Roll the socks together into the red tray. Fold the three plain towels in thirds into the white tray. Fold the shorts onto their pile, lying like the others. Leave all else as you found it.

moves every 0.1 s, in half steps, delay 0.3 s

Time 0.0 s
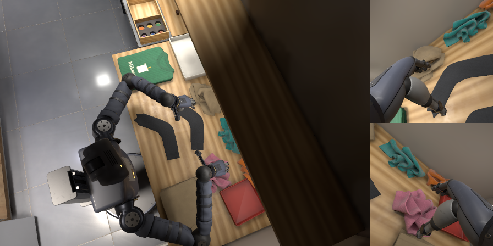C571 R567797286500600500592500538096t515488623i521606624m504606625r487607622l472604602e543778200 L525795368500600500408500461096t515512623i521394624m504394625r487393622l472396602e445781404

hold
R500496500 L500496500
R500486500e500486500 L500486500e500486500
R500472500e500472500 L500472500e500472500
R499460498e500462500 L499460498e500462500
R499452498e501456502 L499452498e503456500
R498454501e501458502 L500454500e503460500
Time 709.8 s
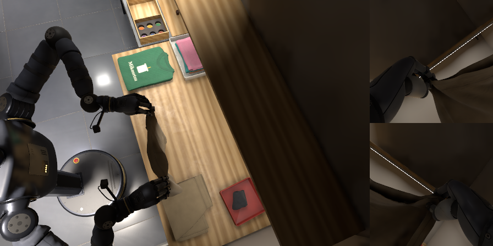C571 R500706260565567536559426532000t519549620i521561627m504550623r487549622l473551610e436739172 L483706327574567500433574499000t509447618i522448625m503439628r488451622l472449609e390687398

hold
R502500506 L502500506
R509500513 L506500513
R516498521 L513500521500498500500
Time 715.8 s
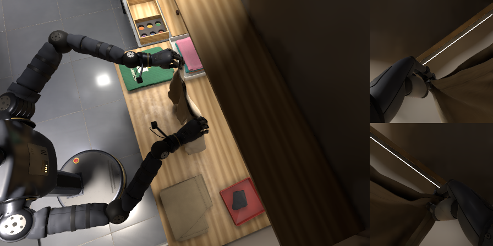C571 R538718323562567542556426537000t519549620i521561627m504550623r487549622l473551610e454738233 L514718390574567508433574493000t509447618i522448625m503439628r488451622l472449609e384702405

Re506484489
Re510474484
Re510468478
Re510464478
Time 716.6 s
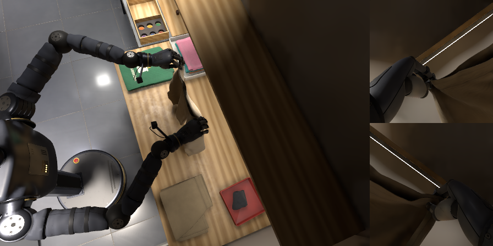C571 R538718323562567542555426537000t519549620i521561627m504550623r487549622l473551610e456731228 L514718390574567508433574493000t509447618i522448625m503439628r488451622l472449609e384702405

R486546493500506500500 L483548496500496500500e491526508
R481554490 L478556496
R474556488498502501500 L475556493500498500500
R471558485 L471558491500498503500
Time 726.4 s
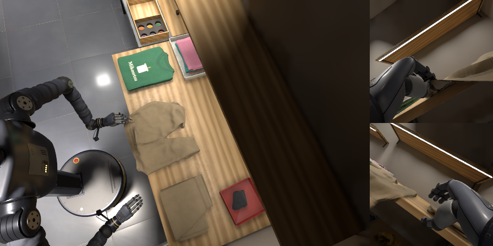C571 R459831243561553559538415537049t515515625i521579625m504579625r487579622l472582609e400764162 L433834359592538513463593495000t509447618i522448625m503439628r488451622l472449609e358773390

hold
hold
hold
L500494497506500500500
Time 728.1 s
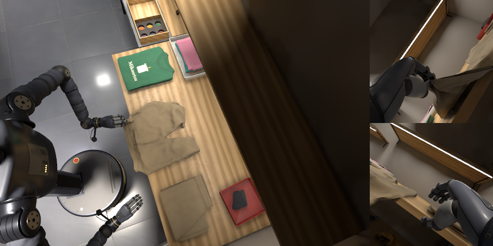C571 R459831243561553559538415537049t515515625i521579625m504579625r487579622l472582609e400764162 L435818353585543531448578534000t509447618i522448625m503439628r488451622l472449609e358761400

L513476460530504511500
L514478461529506509500
L514482461529506509500
L514484461529504509500
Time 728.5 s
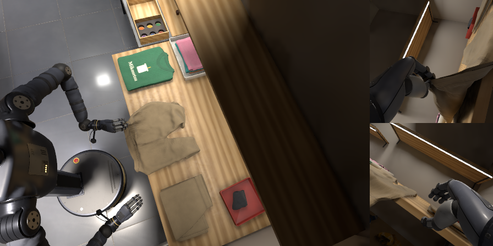C571 R459831243561553559538415537049t515515625i521579625m504579625r487579622l472582609e400764162 L437813347582543538443566548000t509447618i522448625m503439628r488451622l472449609e360759401

L513486460529504509500
L514488458531506508500e535508483
L516490457531508508500e541508480
L514492456532506509500e540510476
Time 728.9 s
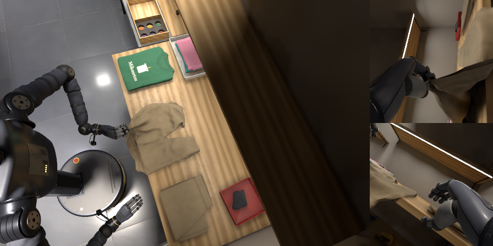C571 R459831243561553559538415537049t515515625i521579625m504579625r487579622l472582609e400764162 L440808339580540544440549563000t509447618i522448625m503439628r488451622l472449609e365760400

L514494456529506509500e539514471
L514494456529506509500e539514469
L516498457531506508500e540514467
L516498457531506508500e542512463
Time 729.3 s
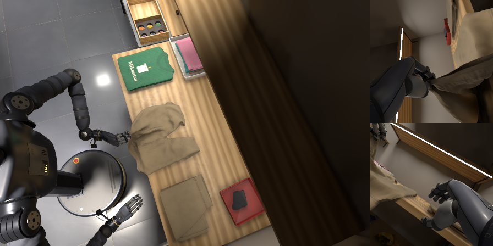C571 R459831243561553559538415537049t515515625i521579625m504579625r487579622l472582609e400764162 L444806329579534550440527576000t509447618i522448625m503439628r488451622l472449609e373762395

L516504457529506506500e542512460
L516506454531508505500
L516512454531508505500
L516514454529508506500
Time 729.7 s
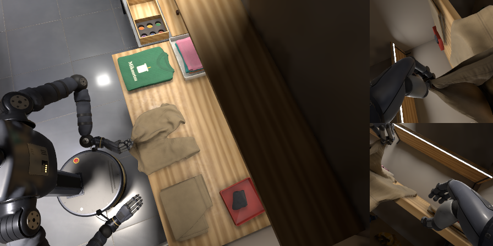C571 R459831243561553559538415537049t515515625i521579625m504579625r487579622l472582609e400764162 L447805321579528554442508581000t509447618i522448625m503439628r488451622l472449609e382765388

L516516454529506506500
L514518456531506505500
L513520457531508505500e536506450
L514520458529508506500e534502451
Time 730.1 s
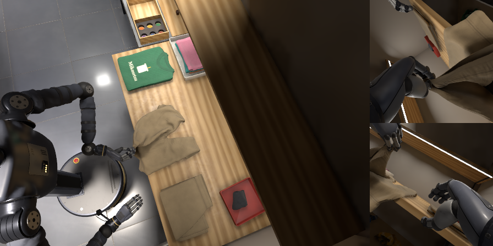C571 R459831243561553559538415537049t515515625i521579625m504579625r487579622l472582609e400764162 L451807310581519555447484583000t509446618i522448625m503439628r488451622l472449609e390768379

L514522461528506505500
L512528463528506502500
L512532463528506502500
L511534464528506505500
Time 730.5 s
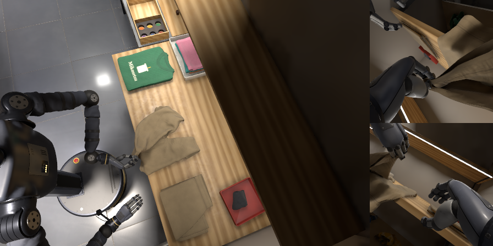C571 R459831243561553559538415537049t515515625i521579625m504579625r487579622l472582609e400764162 L455811300584509554452463580000t509446618i522448625m503439628r488451622l472449609e397770368

L511536467528506505500
L509536468528508502500
L508536472525506502500
L507534478523504502500e507504457
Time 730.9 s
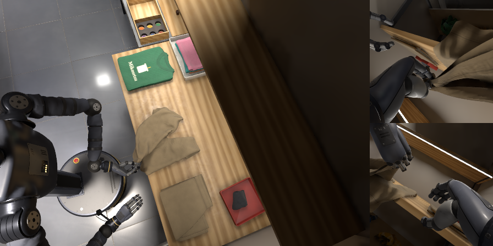C571 R459831243561553559538415537049t515515625i521579625m504579625r487579622l472582609e400764162 L458817292586500552457446572000t509446618i522448625m503439628r488451622l472449609e401772357

L504526483517504501500
L504516489513504502500
L500510494507502502500
hold
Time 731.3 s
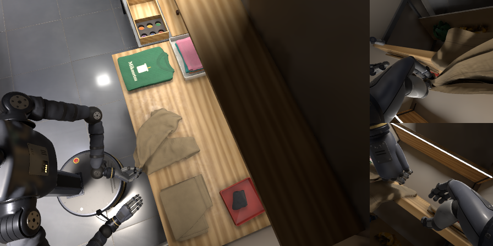C571 R459831243561553559538415537049t515515625i521579625m504579625r487579622l472582609e400764162 L460824286588491547460432561000t509446618i522448625m503439628r488451622l472449609e403774347

hold
hold
hold
hold
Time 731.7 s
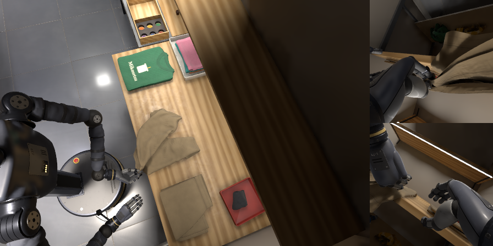C571 R459831243561553559538415537049t515515625i521579625m504579625r487579622l472582609e400764162 L460827284588489545462428558000t509446618i522448625m503439628r488451622l472449609e403775344

hold
R507488499498500501500
R514472498495500504500
R523454499492498507500
R530442501492496509500
R535434504489496512500
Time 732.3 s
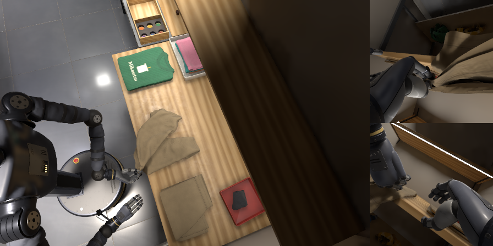C571 R460829243561554559539416538049t515515625i521579625m504579625r487579622l472582609e400764162 L460827284588489545462428558000t509446618i522448625m503439628r488451622l472449609e403775344

R538432510489496512500
R541436517488498511500
R543444521488498511500
R545450530489498512500
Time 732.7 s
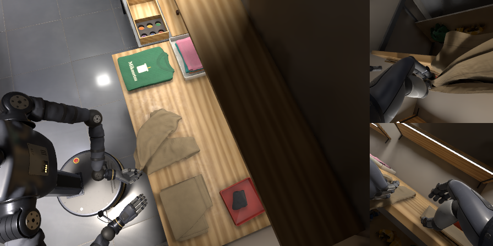C571 R467817243555562556544422544049t515515625i521579625m504579625r487579622l472582609e402753156 L460827284588489545462428558000t509446618i522448625m503439628r488451622l472449609e403775344

R546452540489498512500
R541456547488498511500
R536460551491498508500
R533464553491498508500e554490522
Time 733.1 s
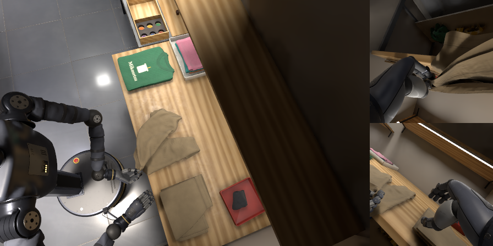C571 R475807248549570551549429551049t515515625i521579625m504579625r487579622l472582609e406747154 L460827284588489545462428558000t509446618i522448625m503439628r488451622l472449609e403775344

R533468556491500508500e575470528
R536470559489500509500e578466535
R534472566488498511500
R533472575488498511500
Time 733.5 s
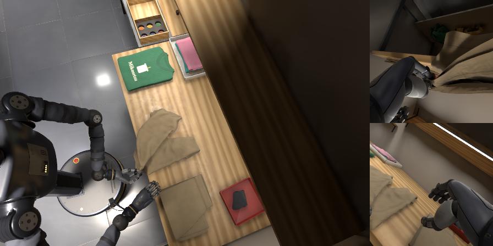C571 R483797260543578546553437558049t515515625i521579625m504579625r487579622l472582609e413747158 L460827284588489545462428558000t509446618i522448625m503439628r488451622l472449609e403775344

R530476574488500511500
R526482573489500512500
R518490572491500511500
R512496572491500508500e558474572
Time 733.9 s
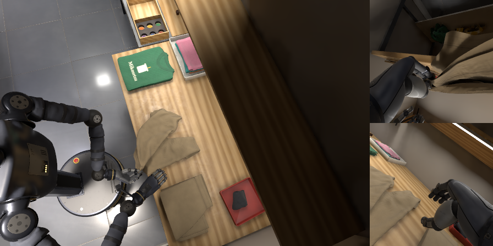C571 R490792275536584540556446563049t515515625i521579625m504579625r487579622l472582609e430740167 L460827284588489545462428558000t509446618i522448625m503439628r488451622l472449609e403775344

R508502573492500507500e550480573
R508502576492500507500t500499500i500501500r500501500
R503506580492500507500
R500508582494500505500
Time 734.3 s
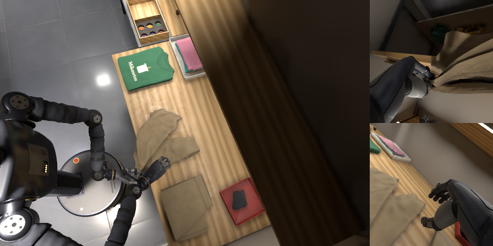C571 R493791290530589533560455567049t515515625i521579625m504579625r487579622l472582609e444733182 L460827284588489545462428558000t509446618i522448625m503439628r488451622l472449609e403775344

R496510583494500505500e528496584
R494510585494500505500m500501500l500501500e524494588
R491510584494500505500e519492592
R490514583494500505500
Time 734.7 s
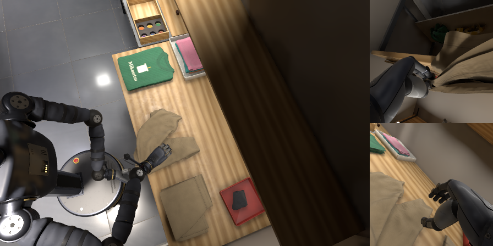C571 R494793307525592529562462569050t515514625i521580625m504579625r487580622l472582609e453731199 L460827285588489545462428558000t509446618i522448625m503439628r488451622l472449609e403775344

R489514581494500505500
R485514580494500505500t500499500i500501500r500501500
R482516577494502505500
R481518572e492504582
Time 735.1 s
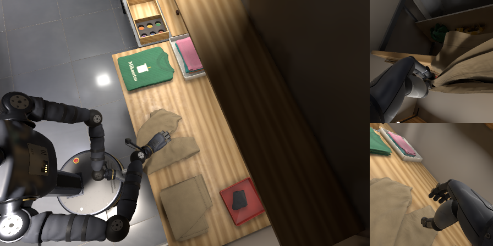C571 R492796325521595524563468571051t515514625i521580625m504580625r487580622l472583609e457729219 L460827285588489545462428558000t509446618i522448625m503439628r488451622l472449609e403775344

R480520571498502501500e486510576
R481524570498502501500m500501500l500501500
R478528569
R478530569e467546569
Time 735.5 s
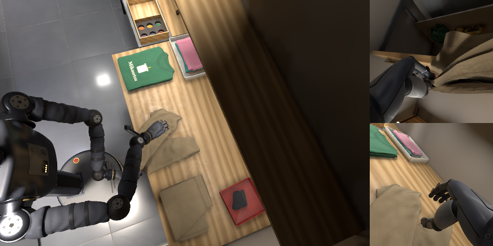C571 R488800341518596520565473571052t515513625i521580625m504580625r487581621l472583609e456731237 L460827284588489545462428558000t509446618i522448625m503439628r488451622l472449609e403775344

R478534569498502501500e456560565
R479536567t500499500i500501500r500501500e449562566
R479536561e445556564
R479534555500502500500e441548563
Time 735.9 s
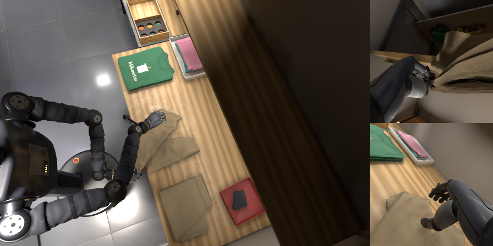C571 R483806356517597519566474571052t515513625i521580625m504581625r487581621l472583609e450737252 L460827285588489545462428558000t509446618i522448625m503439628r488451622l472449609e403775344

R484528543e447536552
R491518526e465518536
R496506511e485506516
hold
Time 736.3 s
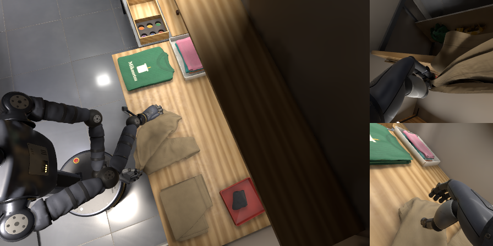C571 R478814369516597518567476570053t515512625i521581625m504581625r487582621l472583609e438749266 L460827285588489545462428558000t509446618i522448625m503439628r488451622l472449609e403775344

hold
hold
hold
L500498500
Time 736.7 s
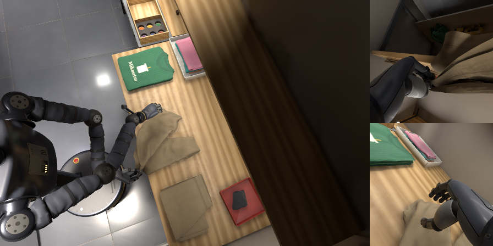C571 R477815372517597518567475570053t515512625i521581625m504581625r487582621l472583609e433751271 L460827285588489545462428558000t509446618i522448625m503439628r488451622l472449609e403775344

Re506506498 Le503506503
Re509510495 L500498500e505512506
Re512514492 Le508518509
R500496500e515516492 Le509520511
Re516520491 Le511524509
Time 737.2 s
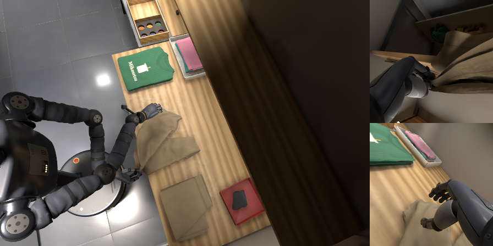C571 R477815372517597518567475570053t515512625i521581625m504581625r487582621l472583609e433751271 L460827284588489545462428558000t509446618i522448625m503439628r488451622l472449609e403775344

Re516522491 Le511524509
Re515522492 Le511526509
Re513522494 Le511526509
Re513522494 Le511526509
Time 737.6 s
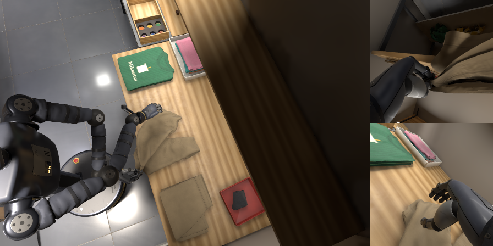C571 R477815372517597518567475570053t515512625i521581625m504581625r487582621l472583609e436755269 L460827285588490545462428558000t509446618i522448625m503439628r488451622l472449609e405779346

R500500500e512522495 Le511526506
R500500500e510520496 Le511526506
Re510518496 Le510524505
Re509516498 L500500500e508522503
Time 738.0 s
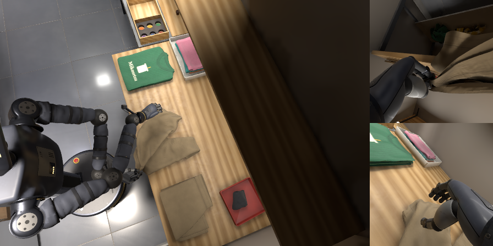C571 R477815371517597518567475570053t515512625i521581625m504581625r487582621l472583609e439760267 L460827285588490545462428558000t509446618i522448625m503439628r488451622l472449609e407785349

R500500500e504512499 Le507516502
Re503508500 L499502498
hold
hold
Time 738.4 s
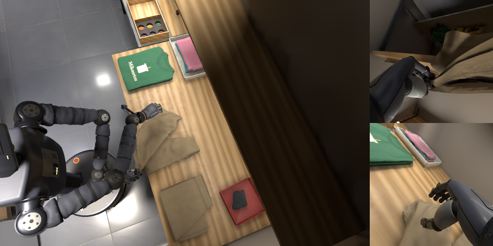C571 R477815372517597518567475570053t515512625i521581625m504581625r487582621l472583609e442764266 L460827285588490545462428558000t509446618i522448625m503439628r488451622l472449609e409790350

hold
L500500500
hold
Rm500501500l500501500
R497500497498498501500t500499500i500501500r500501500
R493500495497494500500
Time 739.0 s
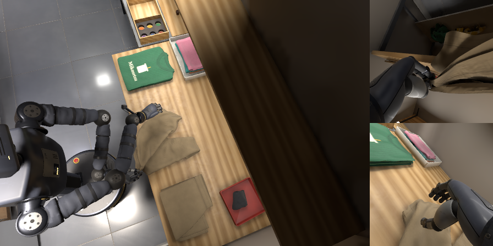C571 R477815372517597518567475570053t515512625i521581625m504581625r487582621l472583609e442765266 L460827285588489545462428558000t509446618i522448625m503439628r488451622l472449609e409791350

R489500491499486498500t500498500i500502500m500502500r500502500l500502500
R484500488498478501500t500499500i500501500m500501500r500501500l500501500
R481502485497474503500t500497500i500503500m500504500r500503500l500503500
R478502484497472503500t500499500i500501500m500501500r500501500l500500501
R480504483498470501500t500496500i500504500m500504500r500504500l500503500
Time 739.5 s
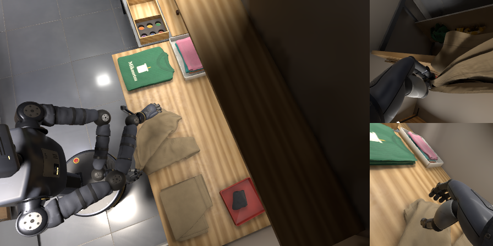C571 R476815371516597518563476574055t515511625i521582625m504582625r487583621l472585609e443765264 L460827285588489545462428558000t509446618i522448625m503439628r488451622l472449609e409791350

R481506485497468500500t500499500i500501500m500501500r500501500l501500500
R481508485496468501500t500496500i500504500m500504500r500504500l500503499
R481508485497470503500t500499500i500501500m500501500r500501500l500501500
R483508486497470503500t500496500i500503500m500503500r500503500l500503500
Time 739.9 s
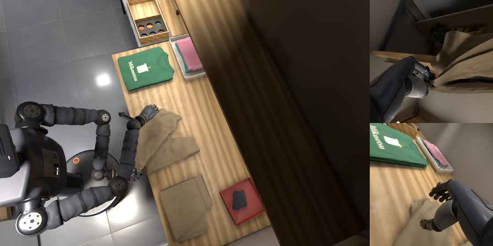C571 R472816367511598519547478586060t515509625i521585625m504585625r487585621l472587609e447765257 L460827285588489545462428558000t509446618i522448625m503439628r488451622l472449609e409791350

R485508486496470501500t500498500i500501500m500501500r500501500l500501500
R488510489496468501500t500497500i500502500m500502500r500502500l500502500
R489512488496468501500
R489512491497470503500
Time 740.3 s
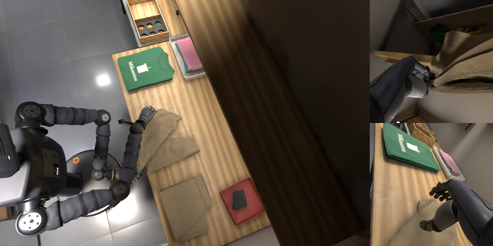C571 R467818364506598518526481595066t515506625i521588625m504588625r487588622l472590609e449763253 L460827285588489545462428558000t509446618i522448625m503439628r488451622l472449609e409791350

R491514489497470503500m500501500
R489518491496474501500
R492522491497480500500
R493530492496486498500
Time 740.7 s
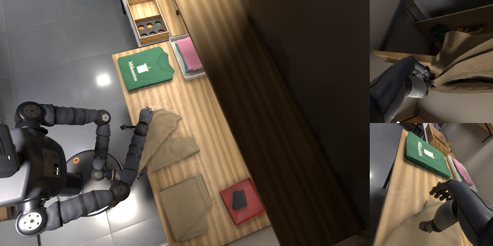C571 R465820361501599516504484599070t515504625i521589625m504589625r487590622l473590609e449765253 L460827285588489545462428558000t509446618i522448625m503439628r488451622l472449609e409791350

R495540491496488498500
R495544494494488500500e488514516
R496544495496490501500
R497536497497492500500
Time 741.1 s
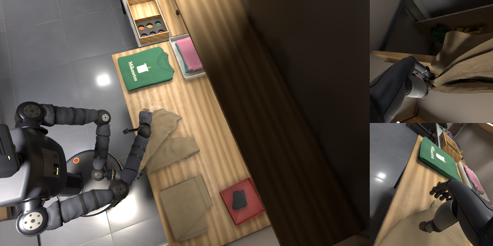C571 R463825359499599514488486598071t515504625i521589625m504590625r487590622l473590609e446769255 L460827285588489545462428558000t509446618i522448625m503439628r488451622l472449609e409791350

R497528497499494498500
R499516498499496498500
hold
hold
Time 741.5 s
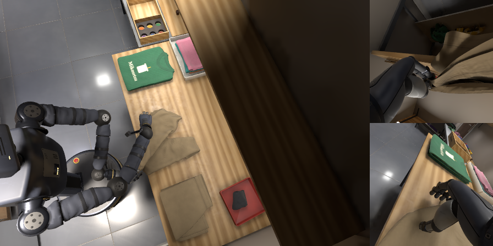C571 R462834358498599510481489598071t515504625i521589625m504590625r487590622l473590609e443773258 L460827285588490545462428558000t509446618i522448625m503439628r488451622l472449609e409791350

hold
hold
R500502497t500502500i499497500m500499500r501495500l500497500
R500502497497500500500t501514500i499491500m500496500r501494500l500496500
R502504496t500503500i500496500m500495500r500496500l499499500
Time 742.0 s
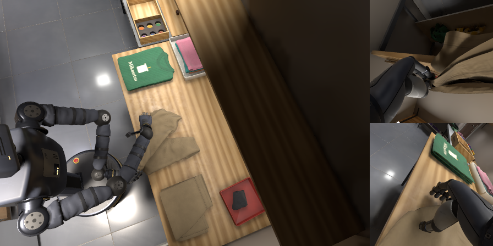C571 R462836358498600510479490597071t515504625i521589625m504590625r487590622l473590609e442773259 L460827285588489545462428558000t509446618i522448625m503439628r488451622l472449609e409791350

R500502497496500498500t500503500i500496500m500495500r500497500l499501499
R500504497t500500499m500499500r500496500l499500499
R500504497497500500500t500511499i500493500m500498500r500495500l499498499
R500504497497500500500t500501500i500497500m500497500r500497500l499505498
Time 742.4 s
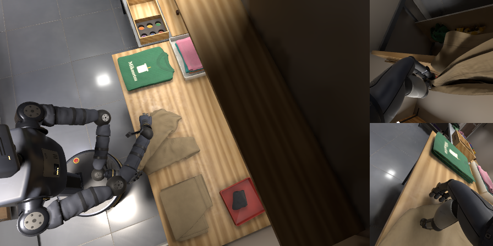C571 R462836357498600508479492597059t515510625i521583625m504586625r488585622l473584611e442773259 L460827285588489545462428558000t509446618i522448625m503439628r488451622l472449609e409791350

R500504497497500500500t500504500i500496500m500495500r500496500l499500498
R500502497497500500500t500502500m500495500
R500502497t500504500i500496500m500495500r500495500l500496500
R500502497t500504500m500495500l500495500
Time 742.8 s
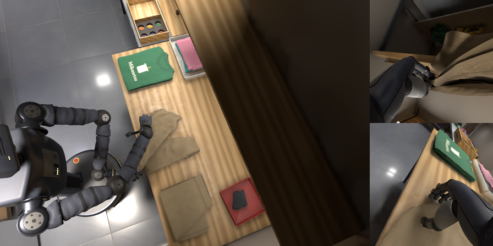C571 R463837357499600506479494598051t515514624i521579625m504584625r488580622l473582610e442773260 L460827285588489545462428558000t509446618i522448625m503439628r488451622l472449609e409791350

R500502497t500508499i500496499m500498499r500495500l500493500
R500502497500500500500t502525494i500487497m500494498r500495500l500493500
R500502497t504539487i500479495m500490497l500495500
R500502497t504537485i499480495m500488498r500496500l500496500
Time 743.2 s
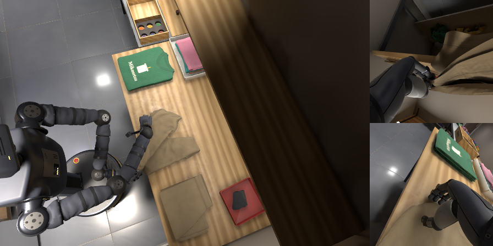C571 R463837356499600504479496598043t515518624i521575625m504576625r488575622l473579609e443772260 L460827285588489545462428558000t509446618i522448625m503439628r488451622l472449609e409791350

Rt503524489i499485496m500489498r500494500l500494500
R500500497t502515493i499486496m500491499r500492500l500492500
R500500497i500484495m501493499r500492500l500492500
R500500497497500500500t502513494m501494499r500494500l500494500
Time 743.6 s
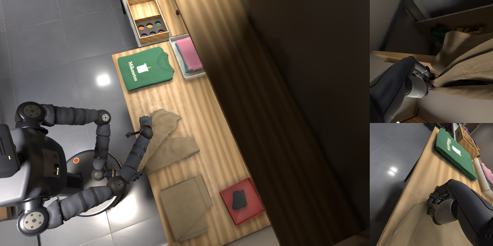C571 R463837355499600504479496598000t517548616i520561623m504566623r488570622l473572609e443773259 L460827285588489545462428558000t509446618i522448625m503439628r488451622l472449609e409791350

R500500497t501512495i500484495m500494499r500495500l500495500
R500500497r500496500
Rt500510496i499485495r500496500l500497500
R500502497t500506498i499487496m500496499r500496500l500497500
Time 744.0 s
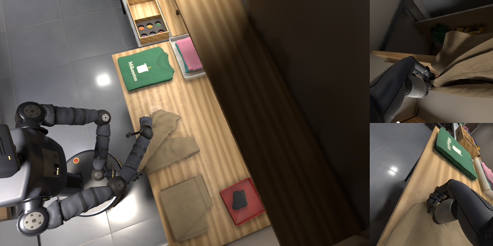C571 R463837355499600503479497598000t518548617i521561624m504561623r488561622l473563609e443772258 L460827285588489545462428558000t509446618i522448625m503439628r488451622l472449609e409791350

hold
Rt501511495i500484494m501495498l500498500
R500500500t501516493i500481493m501493498
Rt502522488i499478491m501491497
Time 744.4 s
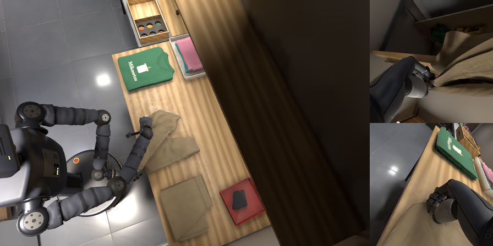C571 R463837354499600503479497598000t517548619i520561625m504560624r488557622l473559609e443772258 L460827285588489545462428558000t509446618i522448625m503439628r488451622l472449609e409791350

R500498497t502524487i498477490r500498499l500499500
Rt502525485i497475489m500490496r500497499l500498500
hold
Rt505525485m501490496l500498500
